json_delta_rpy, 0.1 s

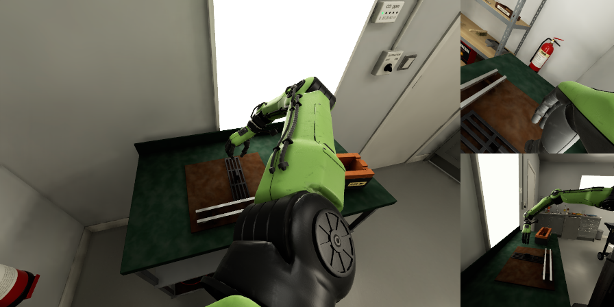R 340 -574 166, 7 9 -99, 65 75 11, 28, tips 15 25 125, 21 68 126, 4 68 125, -12 69 122. Base. Head -60 45. Camera 90 -71 734, 35 -62 -70, -87 -49 0

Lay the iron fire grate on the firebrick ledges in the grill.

{"arm": {"position": {"x": 0.0, "y": -0.2, "z": -4.1}}}
